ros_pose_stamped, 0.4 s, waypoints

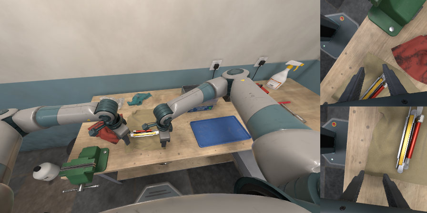R 401 -64 969, 0 0 -100, 100 0 0, 51. L 420 153 1004, 0 0 -100, 70 71 0, 49. Base. Head -8 48. Camera 134 -10 1578, 66 -9 -75, -14 -99 0
right_pose: {position: {x: 0.4011, y: -0.0639, z: 0.9688}, orientation: {x: 0.708, y: 0.706, z: 0.000, w: 0.003}}
right_gripper: {position: 0.0509}
left_pose: {position: {x: 0.4197, y: 0.1530, z: 1.0043}, orientation: {x: -0.380, y: -0.925, z: 0.000, w: 0.001}}
left_gripper: {position: 0.0494}
base: {forward: 0.0000, left: 0.0000, turn_left: 0.000}
head: {pan: -0.140, tilt: 0.839}

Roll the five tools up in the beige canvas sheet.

right_pose: {position: {x: 0.4009, y: -0.0640, z: 0.9685}, orientation: {x: 0.708, y: 0.706, z: 0.000, w: 0.003}}
left_pose: {position: {x: 0.4166, y: 0.1533, z: 0.9884}, orientation: {x: -0.602, y: -0.798, z: 0.000, w: 0.003}}
base: {forward: -0.0001, left: 0.0000, turn_left: 0.000}
